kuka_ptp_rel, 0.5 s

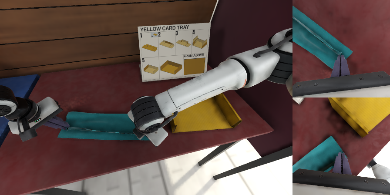R joints 96 10 -110 117 -109 76 -23, 365 -3 26, 27 0 -96, -70 -69 -19, 2. L joints 103 82 -120 126 70 -64 -88, 398 354 26, 26 -1 -96, -66 73 -19, 2. Torso joints 328. Base. Head 0 49. Camera 148 0 494, 66 0 -75, 0 -100 0

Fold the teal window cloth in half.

R: PTP_REL {A1 -0.03, A2 -0.14, A3 0.02, A4 -0.14, A5 0.02, A6 0.00, A7 0.00}
R: GRIP(20.0)
L: GRIP(20.0)
